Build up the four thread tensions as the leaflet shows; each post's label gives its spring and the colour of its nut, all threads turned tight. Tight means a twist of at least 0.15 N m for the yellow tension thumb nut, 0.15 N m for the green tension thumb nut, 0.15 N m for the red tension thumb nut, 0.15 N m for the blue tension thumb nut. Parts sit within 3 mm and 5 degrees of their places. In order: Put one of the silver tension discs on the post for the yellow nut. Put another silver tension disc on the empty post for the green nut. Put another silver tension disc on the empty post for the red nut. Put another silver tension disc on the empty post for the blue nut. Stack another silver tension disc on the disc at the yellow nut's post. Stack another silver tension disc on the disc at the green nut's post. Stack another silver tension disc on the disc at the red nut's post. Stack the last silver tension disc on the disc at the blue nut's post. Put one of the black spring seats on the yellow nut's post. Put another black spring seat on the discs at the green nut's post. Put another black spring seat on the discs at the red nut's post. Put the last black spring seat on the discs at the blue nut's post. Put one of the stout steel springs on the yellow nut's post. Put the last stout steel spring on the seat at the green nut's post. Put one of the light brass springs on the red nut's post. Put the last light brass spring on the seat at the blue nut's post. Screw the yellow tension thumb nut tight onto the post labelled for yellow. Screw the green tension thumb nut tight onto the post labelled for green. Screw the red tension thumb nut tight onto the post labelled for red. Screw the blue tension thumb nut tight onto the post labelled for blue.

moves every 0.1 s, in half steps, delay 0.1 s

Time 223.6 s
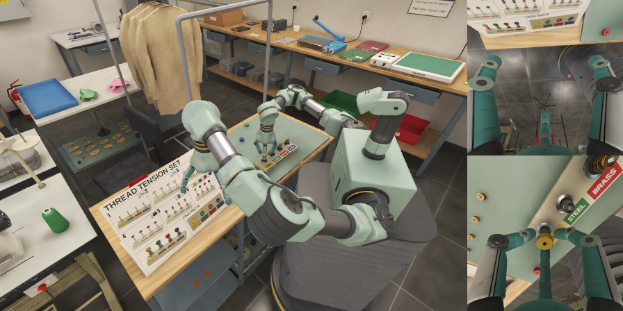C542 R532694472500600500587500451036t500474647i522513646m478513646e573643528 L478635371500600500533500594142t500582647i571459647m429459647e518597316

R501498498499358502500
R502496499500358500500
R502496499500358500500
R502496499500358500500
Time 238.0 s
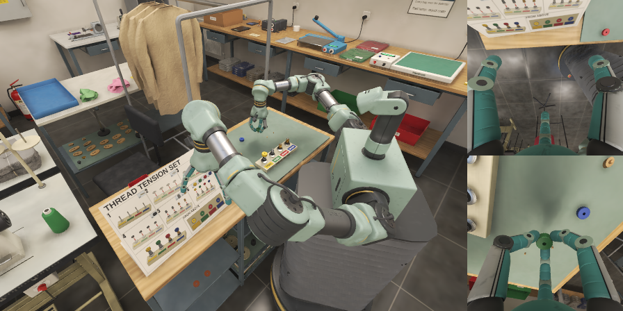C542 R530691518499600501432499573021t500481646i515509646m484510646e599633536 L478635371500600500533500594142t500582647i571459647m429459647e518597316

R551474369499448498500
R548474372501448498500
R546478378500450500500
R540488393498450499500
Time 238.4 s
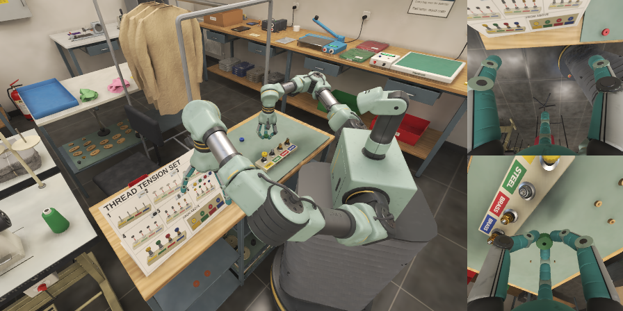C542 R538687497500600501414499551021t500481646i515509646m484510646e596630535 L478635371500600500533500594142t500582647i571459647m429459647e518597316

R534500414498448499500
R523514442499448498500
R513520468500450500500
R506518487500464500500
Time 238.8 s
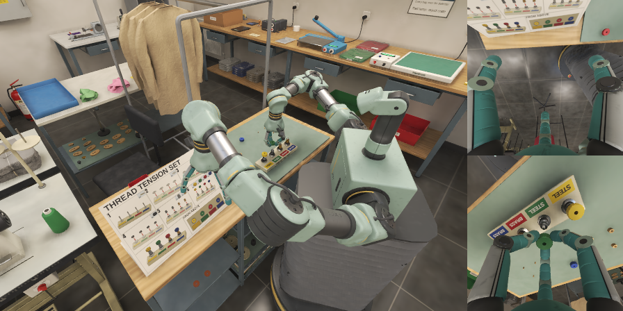C542 R543687484500600500403500524021t500481646i515509646m484510646e591629534 L478635371500600500533500594142t500582647i571459647m429459647e518597316

R504512495
hold
hold
hold
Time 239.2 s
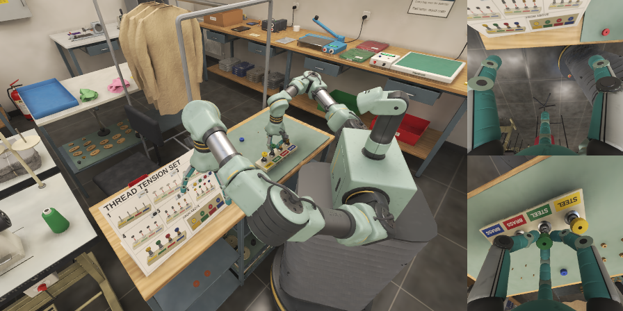C542 R543690483500600500401500512021t500481646i515509646m484510646e591630534 L478635371500600500533500594142t500582647i571459647m429459647e518597316

hold
hold
hold
R502498501
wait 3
R501498498
R500500500
R500504500
hold
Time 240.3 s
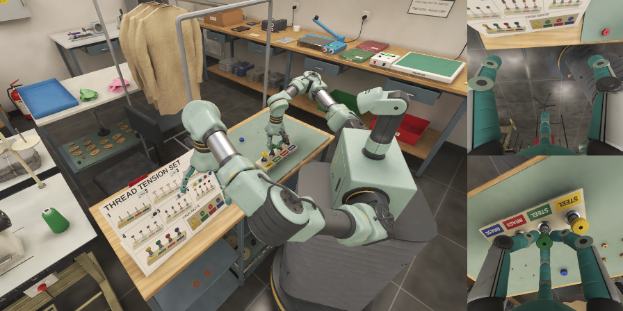C542 R543690483500600500401500512021t500481646i515509646m484510646e591630534 L478635371500600500533500594142t500582647i571459647m429459647e518597316

R502504499
R502504499t500512494i488491493m513489492
R502506499
R501506498
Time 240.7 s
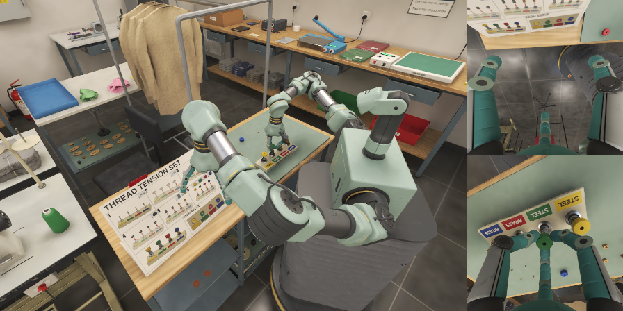C542 R543691483500600500401500512021t500481646i515509646m483509646e591631534 L478635371500600500533500594142t500582647i571459647m429459647e518597316

R501504498
R501504498
hold
hold
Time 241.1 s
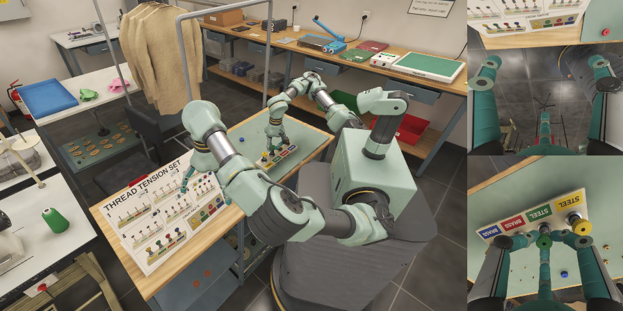C542 R543692483500600500401500512021t500481646i516509646m483509646e591632534 L478635371500600500533500594142t500582647i571459647m429459647e518597316

hold
R502498499498544499500
R502498499498588499500i488492494m513491493
R502498499500626500500
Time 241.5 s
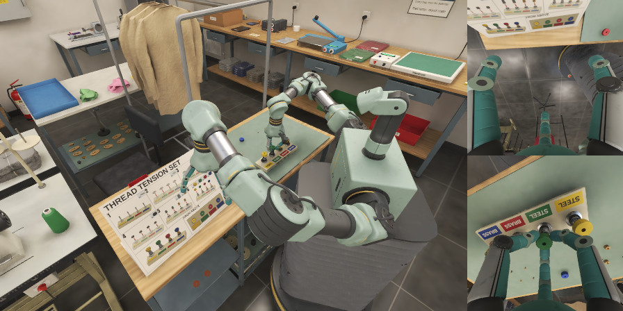C542 R543693483500600500402500522021t500481646i516508646m483509646e591632534 L478635371500600500533500594142t500582647i571459647m429459647e518597316

R502498499500638500500
R502498499500642500500
R502498499500642500500
R503498497500642500500
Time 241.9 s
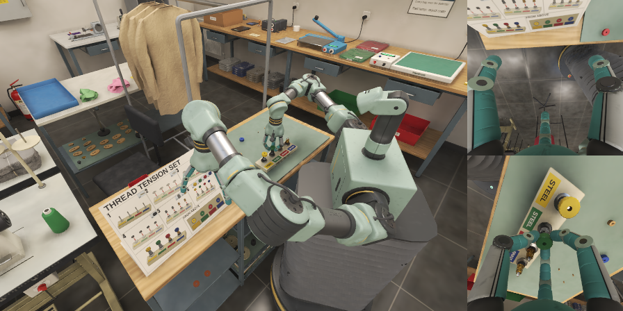C542 R543693483500600500444500583021t500481646i516509646m484510646e591635535 L478635371500600500533500594142t500582647i571459647m429459647e518597316

R503498497500642500500
R503498497500642500500t500511495m511489493
R503498497500644500500
R503498497500644500500e498510501
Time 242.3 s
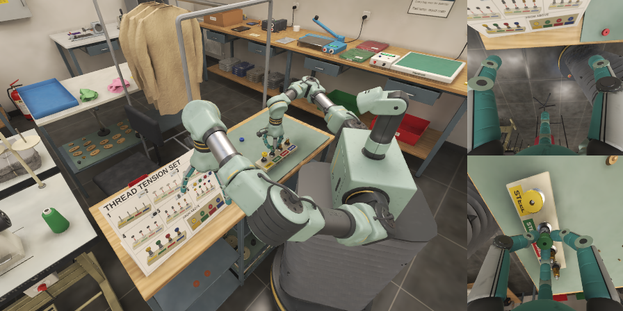C542 R543693484500600500520500598021t500481646i516509646m484510646e591638535 L478635371500600500533500594142t500582647i571459647m429459647e518597316

R503498497500644500500
R503498497500642500500
R501498496500642500500
R501498496500642500500
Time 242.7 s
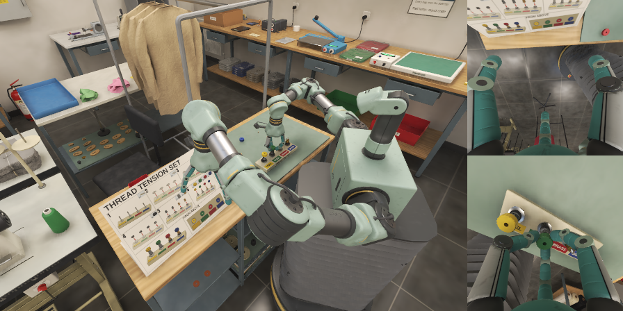C542 R543693484500600500584500554021t500481646i516509646m484510646e591640535 L478635371500600500533500594142t500582647i571459647m429459647e518597316

R501498496500642500500
R501498496500642500500
R501498496500642500500
R499498496500642500500
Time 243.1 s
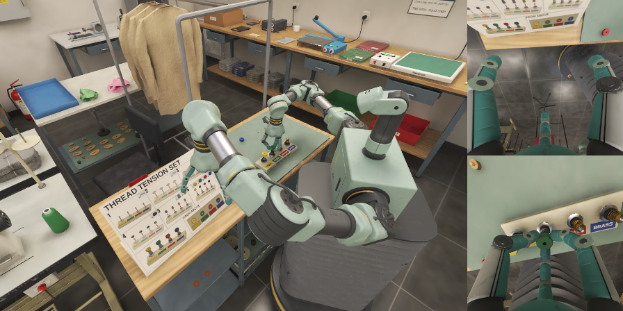C542 R544693484500600500597500478021t500481646i516509646m484510646e590643535 L478635371500600500533500594142t500582647i571459647m429459647e518597316

R499498498500644500500
R499498498500644500500
R501498498500644500500
R501498498500642500500
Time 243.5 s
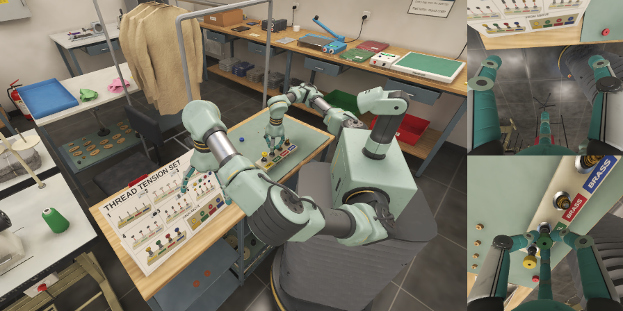C542 R544693483500600500552500415021t500481646i516508646m484510646e589647535 L478635371500600500533500594142t500582647i571459647m429459647e518597316

R501498498500642500500t501511495m510489494
R501498498500642500500
R501498498500642500500
R500498500500642500500
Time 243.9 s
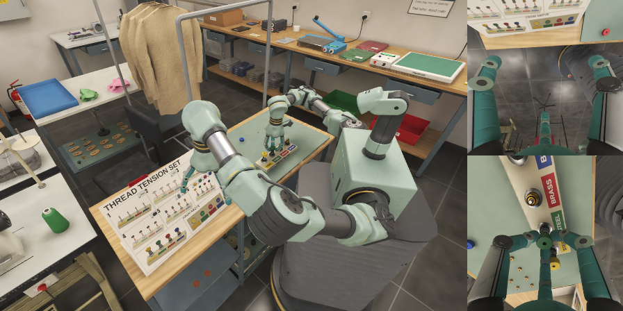C542 R543693483500600500475500403021t500481646i516508646m484509646e588651535 L478635371500600500533500594142t500582647i571459647m429459647e518597316

R500498500500636500500
R500498500500600500500
hold
R502498501500522500500
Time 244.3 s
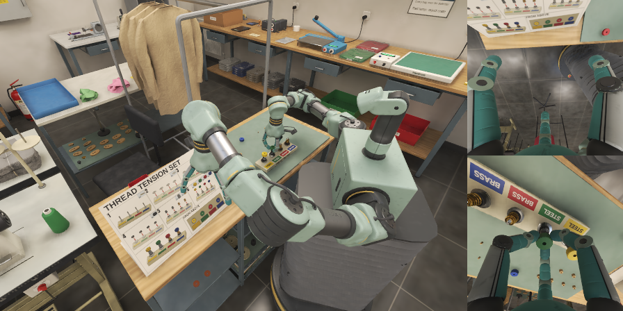C542 R543693483500600500420500441021t500481646i516508646m484509646e587654534 L478635371500600500533500594142t500582647i571459647m429459647e518597316

hold
hold
hold
R502498501500494500500t500506498i493496497m505495497
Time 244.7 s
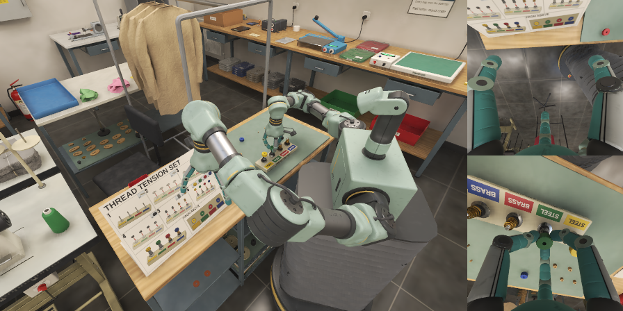C542 R543693483500600500416500445021t500481646i516509646m484509646e587655534 L478635370500600500533500594142t500582647i571459647m429459647e518597316

R502498501500484500500t500501500i499500500m501500500
R502498501500448500500t500498500i501501500m499501500
R502500501500408500500t500497500i502501500m498501500
R502500499500378500500t500496500i503501500m497502500
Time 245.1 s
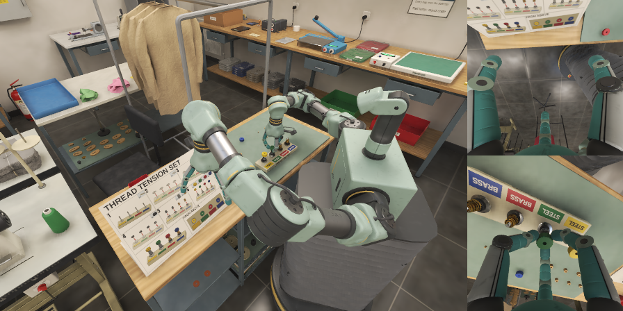C542 R543693483500600500431500428026t500479646i518511647m482510646e587653534 L478635371500600500533500594142t500582647i571459647m429459647e518597316

R502498499502364501500t500496500i503501500m496502500
R503496497502360501500t500498500
R502496499500360500500t500499500i503502500
R502498499500358500500t500499500m498501500
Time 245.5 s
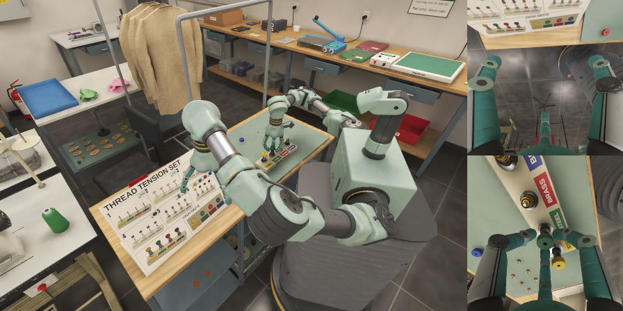C542 R543693483500600500500500400032t500475646i521512647m479512646e588649535 L478635371500600500533500594142t500582647i571459647m429459647e518597316

R502498499500358500500
R501498498500358500500
R502496499500360500500
R501496498500360500500
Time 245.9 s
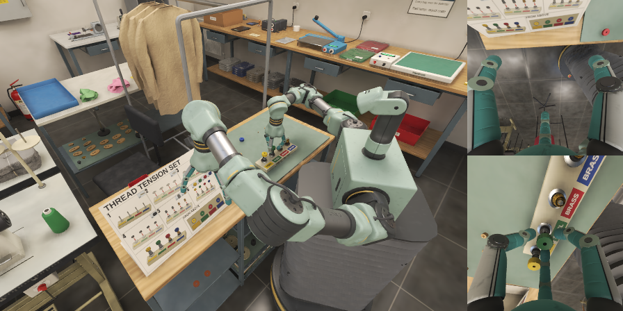C542 R543693483500600500571500430035t500474646i522513647m478513646e589646535 L478635371500600500533500594142t500582647i571459647m429459647e518597316

R502496499499360502500
R502498499500358500500
R502498499500358500500
R502498499500358500500
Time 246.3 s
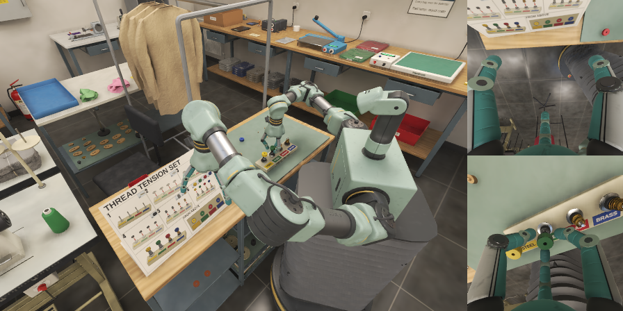C542 R543693483500600500600500501035t500474646i522513647m477513646e590643535 L478635371500600500533500594142t500582647i571459647m429459647e518597316

R501498498500360500500e501474498
R501498498500360500500
R501496498500360500500
R501496498499358502500
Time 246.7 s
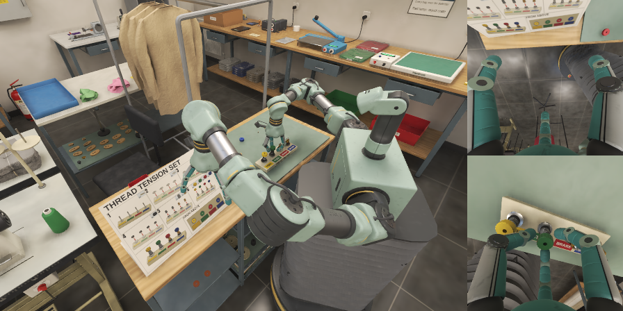C542 R543693483500600500570500571035t500474646i522513647m477513646e590639535 L478635371500600500533500594142t500582647i571459647m429459647e518597316

R502496499500358500500
R502498499500358500500
R502498499500360500500
R502498499500360500500
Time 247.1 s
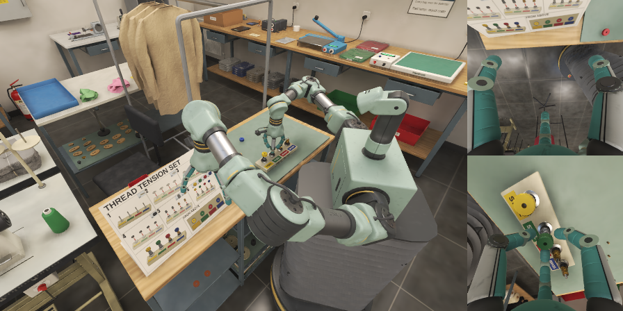C542 R543693483500600500498500600035t500474646i522513647m477513646e591636535 L478635371500600500533500594142t500582647i571459647m429459647e518597316

R501496498500360500500
R502498499500358500500
R501496498500358500500
R502498499500358500500
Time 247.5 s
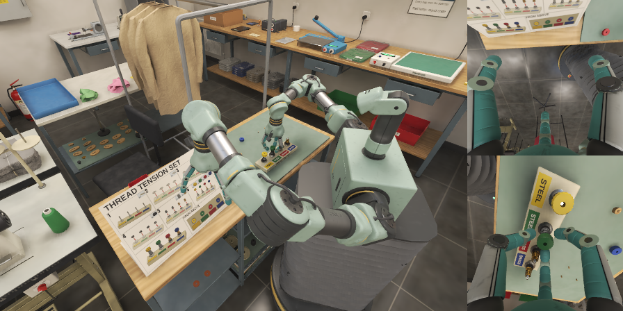C542 R543693483500600500428500569035t500474646i522513647m477513646e591634535 L478635371500600500533500594142t500582647i571459647m429459647e518597316

R501498498500366500500t500504500i496498500m503498500
R501498498500406500500t500505500i495498500m504498500
R502498499500458500500i495497500m504498500
R502496499500530500500t500505500i496497500m504498500
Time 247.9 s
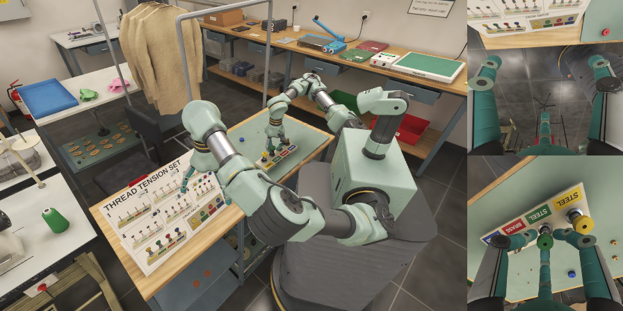C542 R543693483500600500402500518027t500479646i518511647m481511647e591633534 L478635371500600500533500594142t500582647i571459647m429459647e518597316

R502496499500588500500t500501500i498499500m501499500
R502498499500626500500t500504498i494497497m505497497e494508498
R502498499500642500500t500506497i490495495m509494495
R501498498500646500500t500508496i489494494m510494495
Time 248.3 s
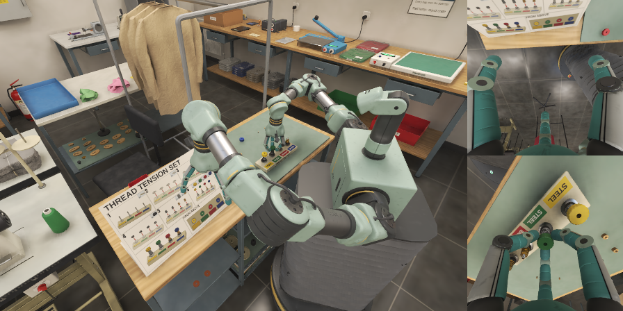C542 R543693483500600500427500568023t500481646i517509646m483510645e591634535 L478635371500600500533500594142t500582647i571459647m429459647e518597316

R501496498500648500500t500509496i488494494m510494495
R501496498500648500500t500509496i487494493m511493495
R502496499500648500500
R502496499502648501500
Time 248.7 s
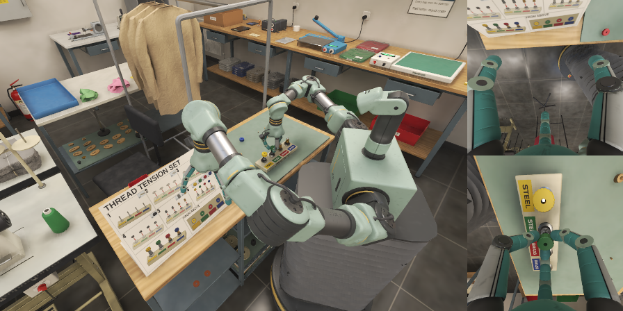C542 R543693483500600500500500600022t500481646i516509646m483509645e591637535 L478635371500600500533500594142t500582647i571459647m429459647e518597316

R502496499502648501500m511494495
R502496499500648500500
R502496499500648500500
R502496499500648500500
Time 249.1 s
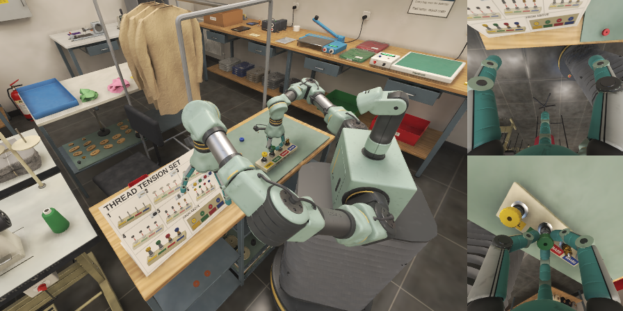C542 R543693483500600500573500568022t500481646i517509646m484509645e591640535 L478635371500600500533500594142t500582647i571459647m429459647e518597316

R502496499500648500500e494510498
R502496499500648500500
R502496499500648500500
R502496499500648500500
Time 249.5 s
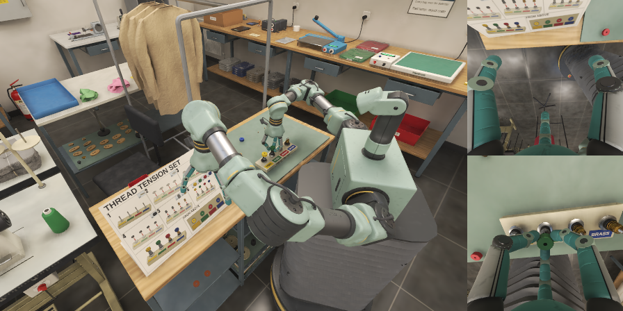C542 R543693483500600500600500492022t500481646i517509646m484509646e590642535 L478635371500600500533500594142t500582647i571459647m429459647e518598316

R502496499500648500500
R503496497500648500500
R503496497500648500500
R503496497500648500500
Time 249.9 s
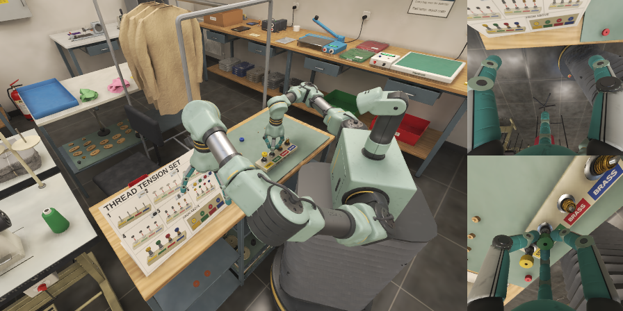C542 R543693484500600500562500421022t500481646i516509646m484509646e590646535 L478635371500600500533500594142t500582647i571459647m429459647e518597316

R503496497501648498500
R501496496501648498500
R501496496500648500500
R501496498500648500500
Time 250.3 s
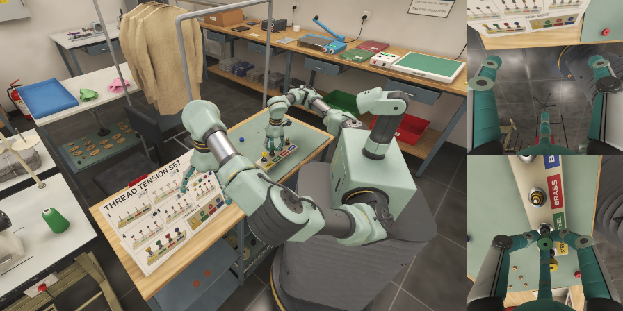C542 R543693484500600500484500401022t500481646i516509646m483509646e588650535 L478635371500600500533500594142t500582647i571459647m429459647e518597316

R502496499500648500500
R501496498500648500500
R501496498500642500500
R501496496500604500500
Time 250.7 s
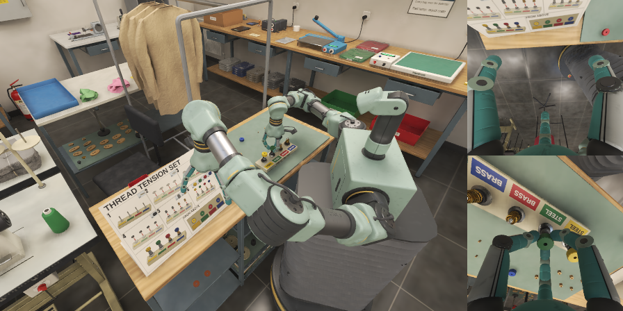C542 R543693484500600500417500444022t500481646i516509646m484509646e587654534 L478635371500600500533500594142t500582647i571459647m429459647e518598316

hold
Rt500506497i492496496m506496497
hold
hold
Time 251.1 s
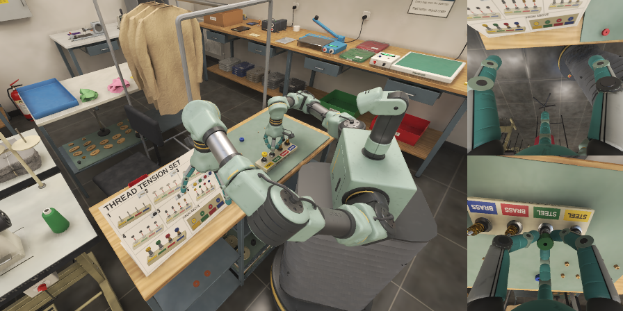C542 R543693483500600500406500467022t500480646i517509646m483509646e587656534 L478635371500600500533500594142t500582647i571459647m429459647e518598316

hold
R502496499500496500500t500503499i496498499m504498499
R501496498500486500500t500501500i500500501m501500500
R501496498500448500500t500499500i501501500m499501500
R501496498500406500500t500497500i502501500m498502500
